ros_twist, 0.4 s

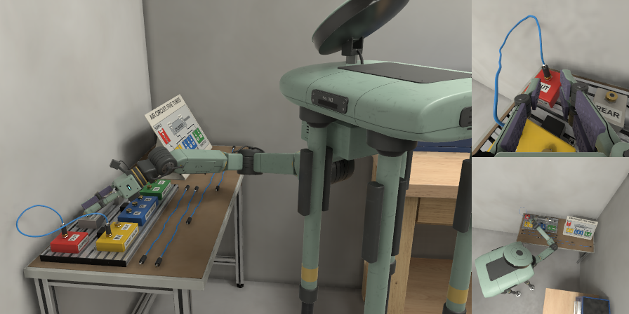R 476 644 918, -2 90 -43, 98 -6 -18, 28. Base. Camera -723 735 1462, 86 -40 -33, -43 -90 -2

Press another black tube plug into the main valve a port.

twist: {linear: {x: 0.010, y: -0.086, z: 0.032}, angular: {x: -0.30, y: 0.44, z: -0.47}}
gripper: {position: 0.028}
cmd_vel: {linear: {x: 0.000, y: 0.000}, angular: {z: 0.000}}
